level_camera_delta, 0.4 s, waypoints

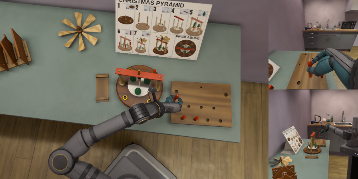R 166 1000 246, 28 71 65, 92 0 -40, 2, tips 13 29 104, 13 51 105, 5 38 53. Base. Camera 1192, -1 96 27, 100 1 0

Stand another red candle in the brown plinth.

R413542514499524500498t501509497i502492498 B500500500
